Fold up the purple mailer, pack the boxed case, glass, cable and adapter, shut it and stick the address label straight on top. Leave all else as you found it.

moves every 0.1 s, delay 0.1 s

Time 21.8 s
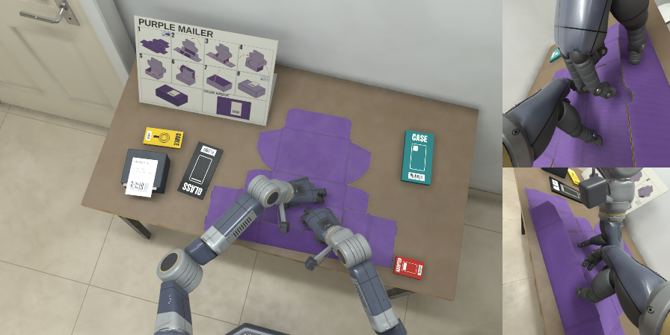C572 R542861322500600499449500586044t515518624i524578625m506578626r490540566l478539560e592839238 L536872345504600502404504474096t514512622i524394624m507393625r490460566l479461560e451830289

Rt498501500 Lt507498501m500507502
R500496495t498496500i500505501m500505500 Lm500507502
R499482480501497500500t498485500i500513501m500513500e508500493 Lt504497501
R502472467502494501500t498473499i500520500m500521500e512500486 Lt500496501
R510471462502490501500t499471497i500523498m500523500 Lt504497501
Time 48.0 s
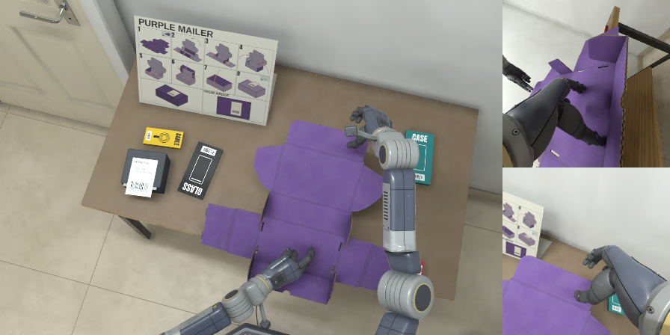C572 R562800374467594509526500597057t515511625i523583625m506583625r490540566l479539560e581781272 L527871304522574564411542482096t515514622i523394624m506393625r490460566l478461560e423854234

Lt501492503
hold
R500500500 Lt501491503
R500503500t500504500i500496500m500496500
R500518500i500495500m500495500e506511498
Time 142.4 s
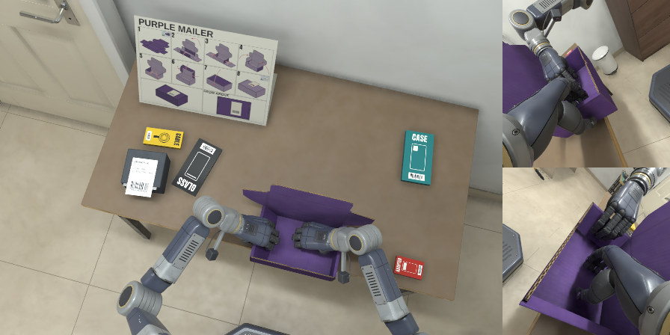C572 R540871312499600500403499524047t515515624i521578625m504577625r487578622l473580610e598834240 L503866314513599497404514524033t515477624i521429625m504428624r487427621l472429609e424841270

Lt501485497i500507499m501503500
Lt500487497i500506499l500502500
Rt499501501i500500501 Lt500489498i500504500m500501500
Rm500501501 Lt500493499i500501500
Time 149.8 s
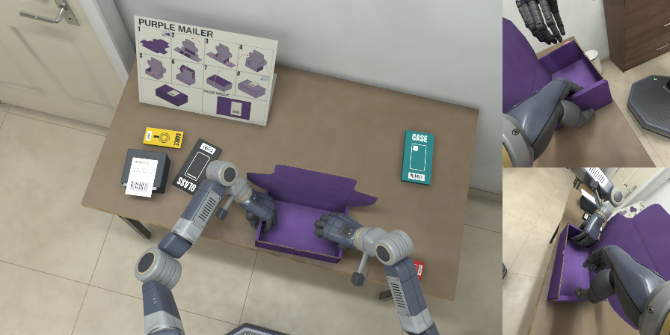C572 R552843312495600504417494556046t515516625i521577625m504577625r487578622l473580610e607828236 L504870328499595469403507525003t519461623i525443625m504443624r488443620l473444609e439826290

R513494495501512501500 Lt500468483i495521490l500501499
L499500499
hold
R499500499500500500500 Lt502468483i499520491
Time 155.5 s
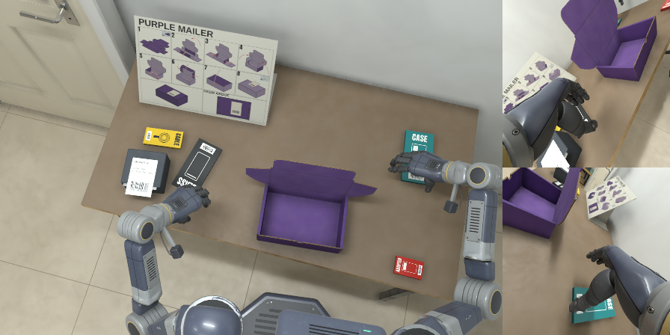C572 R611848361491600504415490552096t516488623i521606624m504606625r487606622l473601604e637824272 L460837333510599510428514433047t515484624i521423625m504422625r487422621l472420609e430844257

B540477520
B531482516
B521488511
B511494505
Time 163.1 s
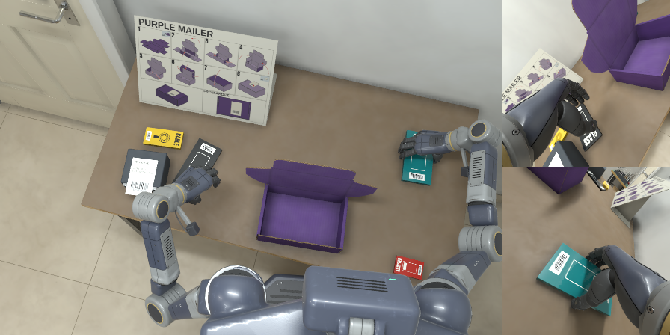C572 R626872382498600501402498518087t515494624i521598625m504596625r487596622l473583611e644822306 L466837345509599511432514428047t515484624i521423625m504422625r487422621l472420609e442844269

Rt500513502i500495501m500498500r500499500l499510497
Rt501525501i500489501m500495500r500498500
Rt501536500i499484502m500491500r500496500
Rt502534499r500496500
Rm500490500r500495500
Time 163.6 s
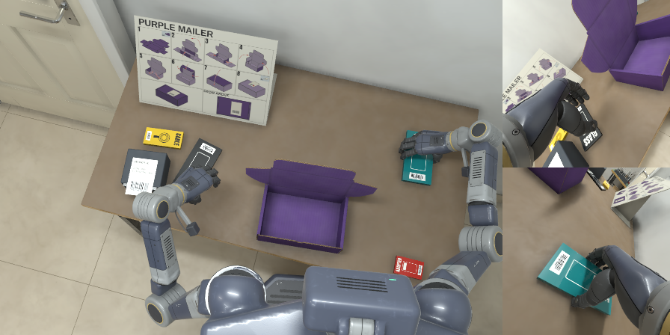C572 R627872382499600500402499518082t515498624i521595626m504595625r487596622l473590609e644822306 L466837345509599511432514428047t515484624i521423625m504422625r487422621l472420609e442844269

Rt501531499i500485501
hold
Rr500495501
hold
R499497499
R499485499
R499471499500503500500
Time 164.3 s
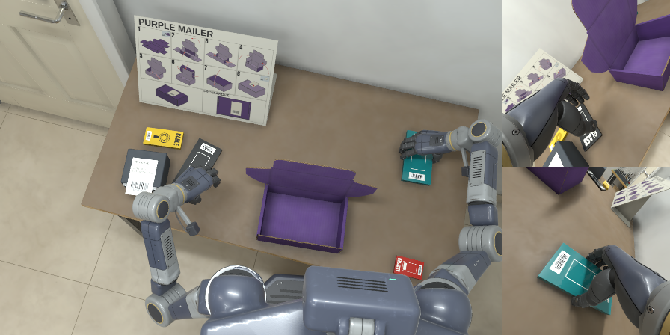C572 R626871382498600500402498518081t515499625i521594626m504595625r487595622l472591609e644822306 L466837345509599510432514428047t515484624i521423625m504422625r487422621l472420609e442844269

R497461497500510500500
R493457494500515501500
R488455491500516501500e511499486
R484454489499515500500e511495488
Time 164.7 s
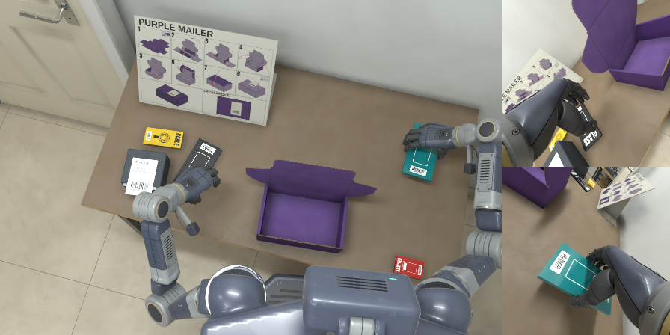C572 R624854380498600500406498534081t515499625i521594626m504595625r487595622l472591609e648821302 L466837345509599511432514428047t515484624i521423625m504422625r487422621l472420609e442844269

R482454487499514500500
R480455486499513500500
R479456486499512501500
R479456486500512501500
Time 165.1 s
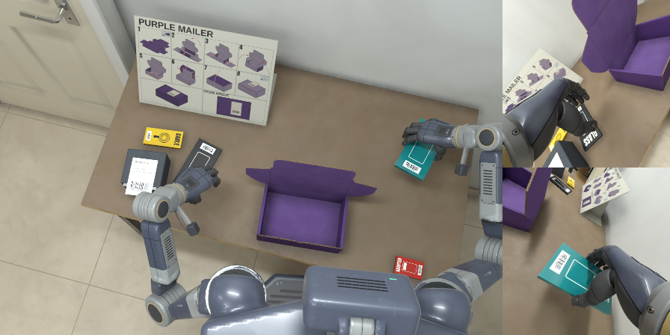C572 R616834375498600500415499553081t515499625i521594626m504595625r487595622l472591609e652819298 L466837345509599510432514428047t515484624i521423625m504422625r487422621l472420609e442844269

R478457486500511501500e506484504
R478457486500511500500e506480506
R477458486500511500500e504478510
R475458487500511501500e502475513
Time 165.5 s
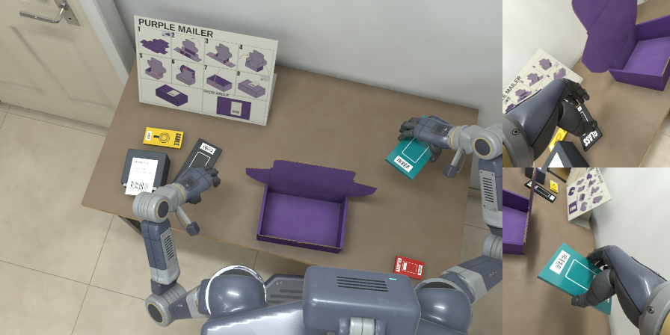C572 R606814369498600501426498567081t515499625i521594626m504595625r487595622l472591609e654813299 L466837345509599510432514428047t515484624i521423625m504422625r487422621l472420609e442844269

R473459487500510501500t499530500r501496500
R472460487501509500500
R471461487501509500500
R476469489501507501500
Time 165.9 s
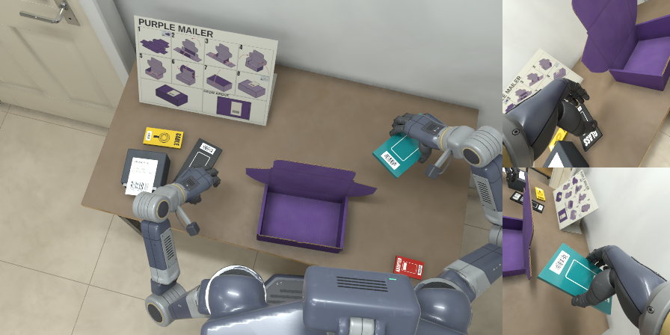C572 R594796363498600502437497577081t515499625i521594626m504595625r488595622l472591609e655801305 L466837345509599510432514428047t515484624i521423625m504422625r487422621l472420609e442844269

R487485494
R498497498500501500500
hold
R501500499
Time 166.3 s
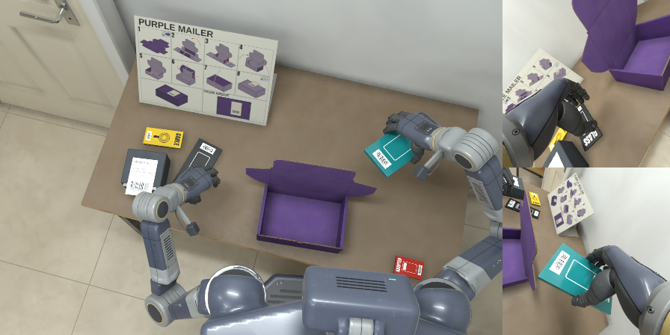C572 R589791361498600503441496580081t514499625i521594626m504595625r488595622l472591609e653794309 L466837345509599510432514428047t515484624i521423625m504422625r487422621l472420609e442844269

B498502499
B491509497
B481519493
B472529489
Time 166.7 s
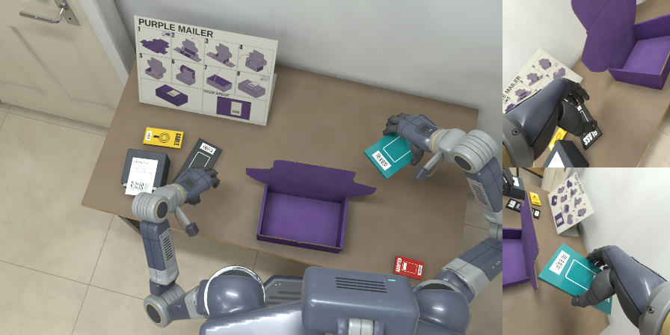C572 R588791359498600503441496581081t514499625i521594626m504595625r488595622l472591609e651794307 L465837343509599510431513429047t515484624i521423625m504422625r487422621l472420609e441844268

B465536487
B461540485
B461541485
B464538486
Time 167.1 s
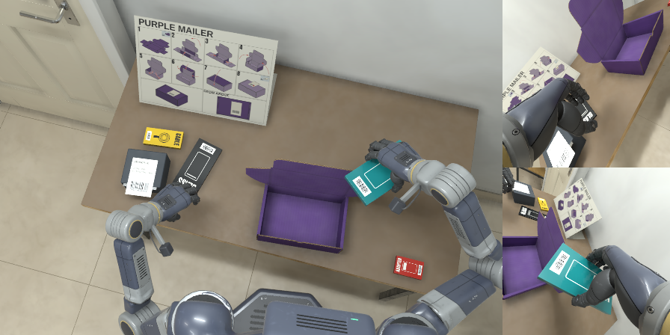C572 R574790341498600503445496583081t514499625i521594626m504595625r488595622l472591609e638794289 L450837331510599510428514432047t515484624i521423625m504422625r487422621l472420609e426844258

B468533487
Rt501530499 B475525490
B485516494
B494506498
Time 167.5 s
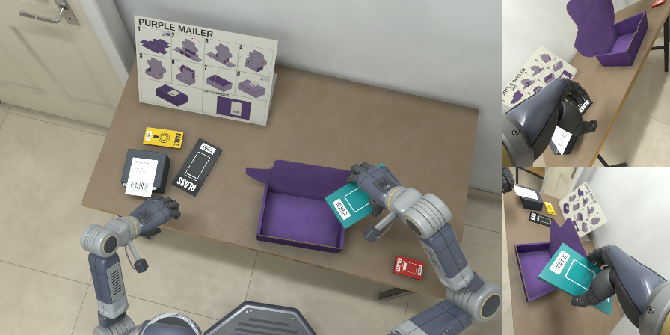C572 R563790328499600503448496585081t515499625i521594626m504595625r488595622l472591609e624794272 L439837322511599510426514434047t515484624i521423625m504422625r487422621l472420609e410844250

hold
hold
hold
hold
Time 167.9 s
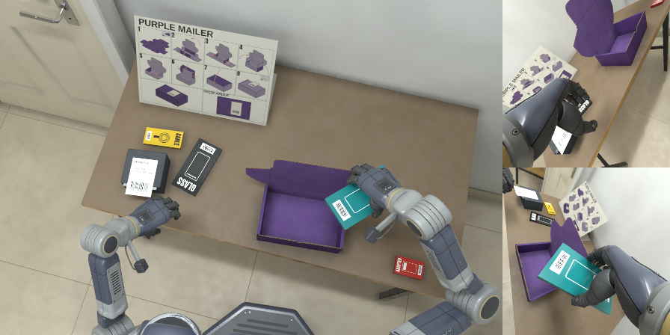C572 R564791328498600503448496585081t515499625i521595626m504595625r488595622l472591609e622794270 L439837322510599509426514434047t515484624i521423625m504422625r487422621l472420609e409844249

hold
hold
hold
R499503499500501500500
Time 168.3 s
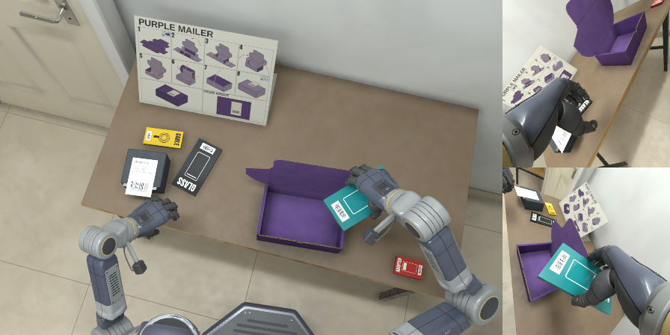C572 R563791328498600503448496585081t515499625i521595626m504595625r488595622l472591609e622794270 L439837322510599510426514434047t515484624i521423625m504422625r487422621l472420609e409844249

R488517496500507500500
R477533493499513499500
R473540492500515499500
R474542493501516500500
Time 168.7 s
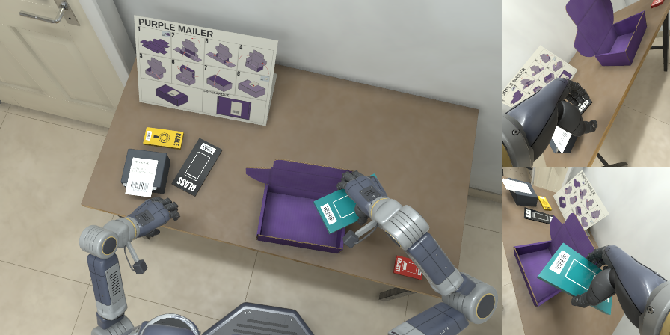C572 R556801326500600502460498591081t515499625i521595626m504595625r488595622l472591609e621798271 L439837322510599510426514434047t515484624i521423625m504422625r487422621l472420609e409844249

R475542496501516500500e492514507
R475542498501515500500r499495501e488512511
R475542502501515501500e484514514
R475542505501515501500
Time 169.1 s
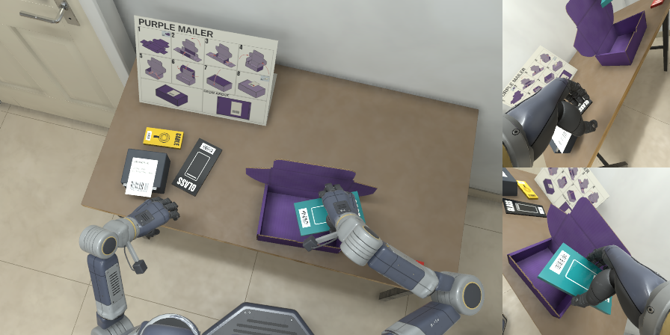C572 R545820325500600504483496598081t515499625i521595626m504595625r487595622l472591609e617804274 L439837322510599510426514434047t515484624i521423625m504422625r487422621l472420609e409844249

R477542508500515500500
R480543510500514500500
R485544512499515501500e479518510
R491545512498514501500e482517506
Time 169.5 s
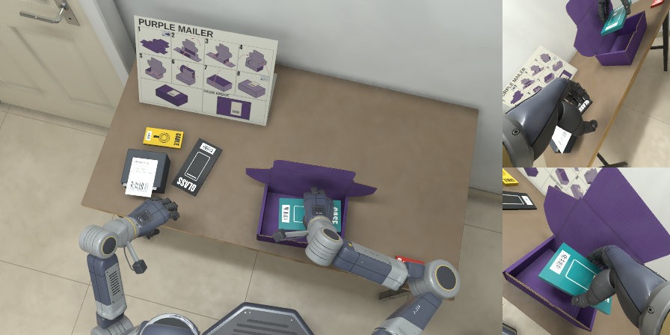C572 R535840329500600503505497600081t515499625i521595626m504595625r487595622l472591609e607812281 L439837322510599510426514434047t515484624i521423625m504422625r487422621l472420609e409844249

R497544507499509500500e490519497
R500542501e498519490
R501540499t499529499m501490500r501496500e501517487
R501536499e501515488
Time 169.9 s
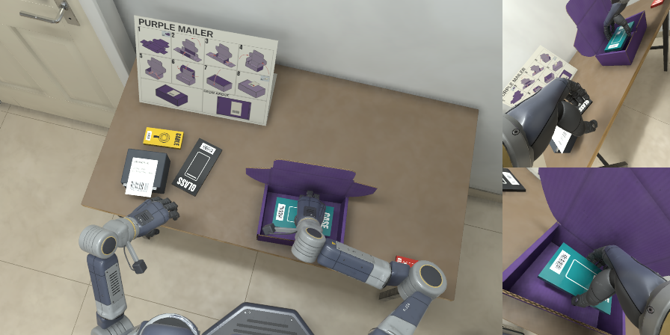C572 R533860332501600501517498599081t515499625i521595626m504595625r487595622l472591609e603821280 L439837322510599510426514434047t515484624i521423625m504422625r487422621l472420609e409844249

R501528499e500511491
R501519499e500508494
R500509499e500504497
hold
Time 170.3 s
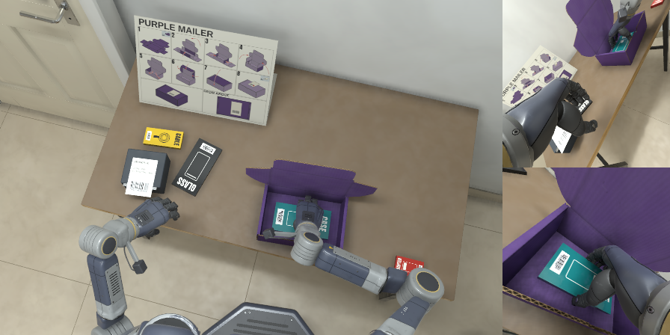C572 R533871332501600502517498599081t514499625i521595626m505595625r488595622l472591609e603826276 L439837322510599510426514434047t515484624i521423625m504422625r487422621l472420609e409844249

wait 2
Rt500515501i500493501m500495500r500498500l500501500
Rt500499500i500499500m500499500r500499500l500501500
Rt500499500i500502500m500502500r500502500
Rt500498500i500503500m500503500r500503500l500502499
Rt500498500i500501501m500504500r500504500l500504498
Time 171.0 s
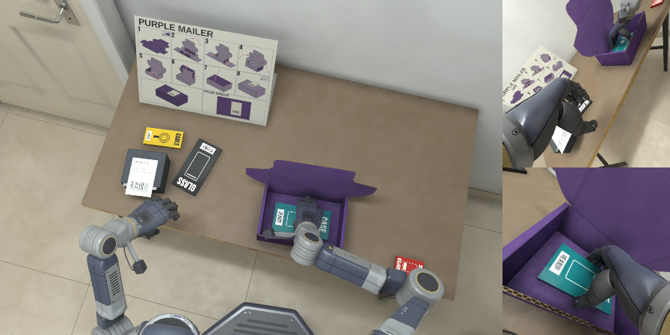C572 R533871332500600502517498599086t514495624i521597626m504596625r487596622l472591609e602826276 L439837322510599510426514434047t515484624i521423625m504422625r487422621l472420609e409844249

Rt500494499i500506499m500507500r500507500l500508496
Ri500506499
Rt501496500l500507497
Rr500502500l499506497
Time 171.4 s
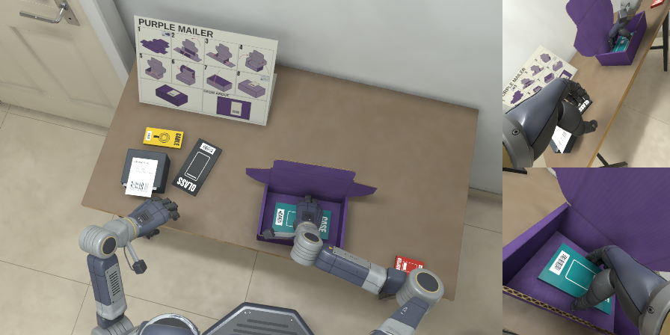C572 R533871332500600502517498599096t514490623i521603625m504603626r487604622l473595607e602826276 L439837322510599510426514434047t515484624i521423625m504422625r487422621l472420609e409844249

Rl499507497
hold
hold
hold
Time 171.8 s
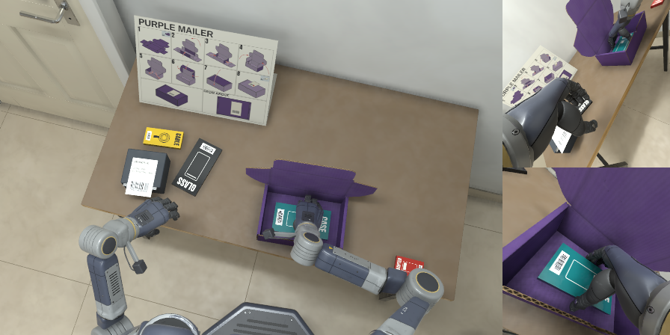C572 R533871332500600502517498599096t515490623i521602625m504604626r487605622l473601604e602826276 L439837322510599510426514434047t515484624i521423625m504422625r487422621l472420609e409844249

R500479498 L506503509501507500500t500508500i500491500m500492500r500492500l500492500
R500459497e501485511 L511507518501514501500t500517500i500483500m500483500r500483500l500487498
R500452497e501480515 L513508520501516501500t501522500i500476500m501477500r500478500l500483495
R503455496500499500500e503481511 L512508519501516501500t500520499i500483500m501480500r500480500l500486495
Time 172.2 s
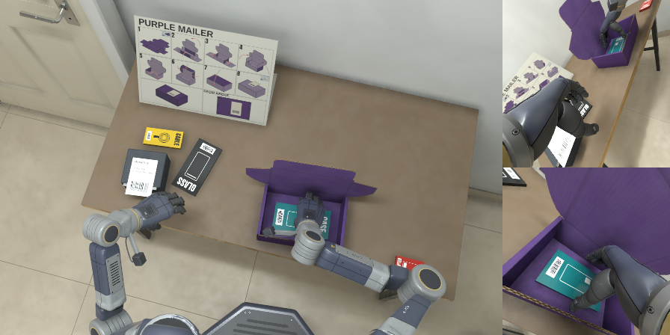C572 R533860331500600502517498599096t515489623i521602625m504604625r487605622l472601604e603823278 L442839327511599509417514445070t515495625i521410626m503411626r487410622l472410608e408842253

R518469488501494500500e520489489 L511507518501517501500
R535484481502489500500e538497463 L512507518501517501500i500497499
R543491477502487501500e543498447 L514507518500516501500l500497498
R543491477502487501500e540496440 L513506517500515501500l500498499
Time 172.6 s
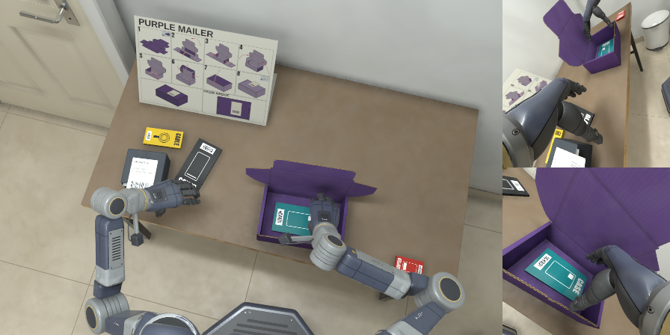C572 R543848326500600504505496600096t515489623i521602625m504604625r487605622l472601604e612818273 L447843336511599506406513469096t515511623i521397625m504395626r487394622l472398604e405838263

R542491478502487500500e533495436 L507504510501509501500
R541491478502487500500e526493431
R541491477502487501500e519491427
R542491477502487501500
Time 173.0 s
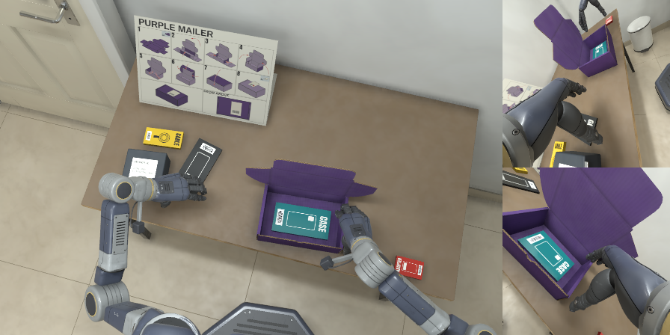C572 R562844317498600507485493599096t515489623i521602625m504604625r487605622l472601604e627815244 L449844340511599505403512480096t515511623i521397625m504395626r487394622l472397603e405834270

R543491479502487500500
R543492479502487500500 L500499500
R543492479502487500500
R542491478502487500500
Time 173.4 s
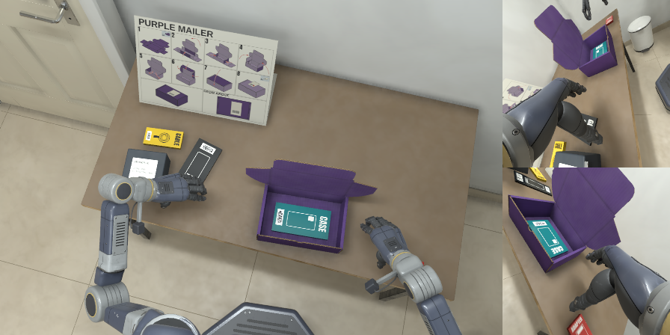C572 R581840307496599510466489593096t515489623i521602625m504604625r487605622l472601604e629811214 L449844340511599505403512479096t515511623i521397625m504395626r487394622l472397603e405834270

R541491478502487501500
R538492479502487501500
R523495487501492500500
hold
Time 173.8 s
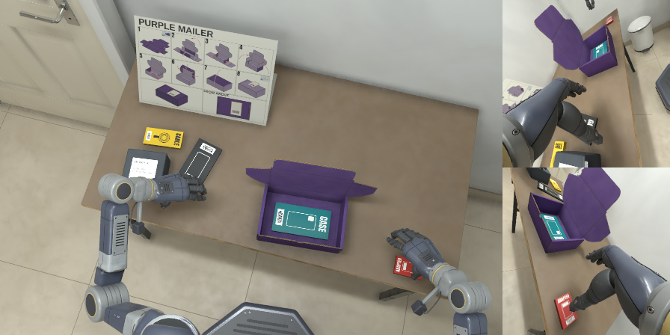C572 R599837299493599513450485585096t515489623i521602625m504604625r487605622l472601604e624812199 L449844340511599506403512479096t515511623i521397625m504395626r487394622l472397603e405834270

hold
R499500499
B500501499
B502509493
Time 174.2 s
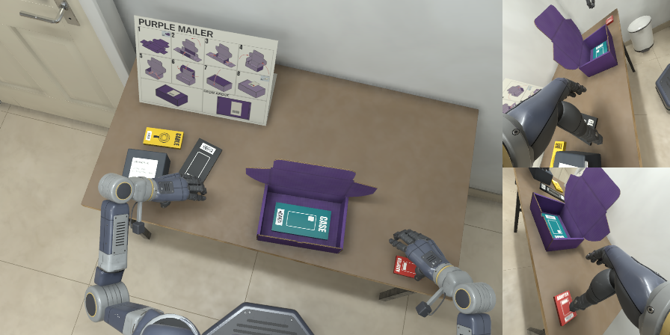C572 R599837299493599512449486585096t515489623i521602625m504604625r487605622l472601604e623812198 L449844340511599505403512479096t515511623i521397625m504395626r487394622l472397603e405834270

R499500499 B505523482
B508538471
B510547464
B511549462
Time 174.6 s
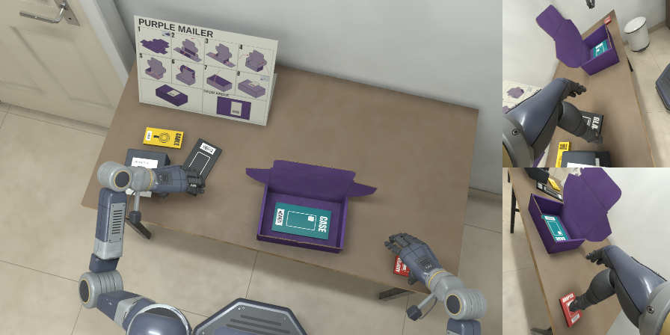C572 R593837296493599513455486588096t515489623i521602625m504604625r487605622l472601604e613812196 L447844347511599505402512486096t515511623i521397625m504395626r487394622l472397603e399834279

B510543466
B507532475
B504517486
hold
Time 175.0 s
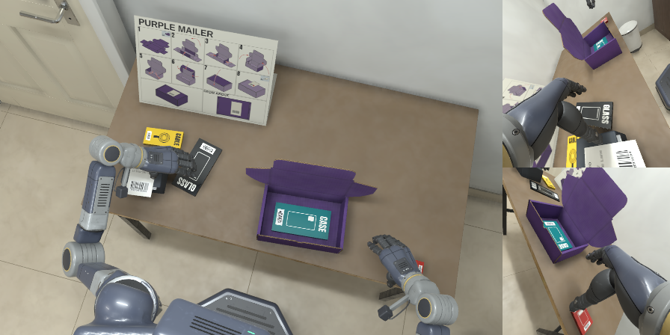C572 R582837295495599513463486592096t515489623i521602625m504604625r487605622l472601604e593812192 L441845360512599503401512495096t515511623i521397625m504395626r487394622l472397603e388834297

L503498497500500500500
hold
hold
hold
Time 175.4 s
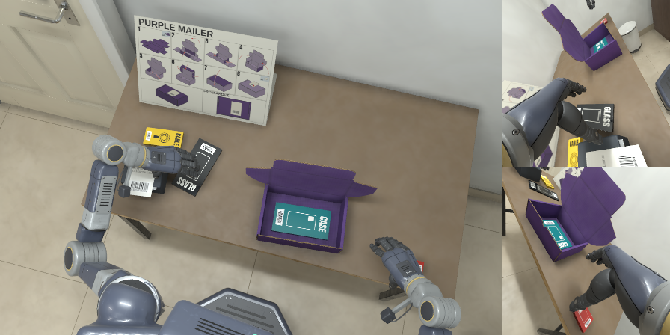C572 R584837294495599513463486592096t515489623i521602625m504604625r487605622l472601604e591812191 L443844359512599503401512495096t515511623i521397625m504395626r487394622l472397603e387834298

hold
hold
hold
L508504507501508502500
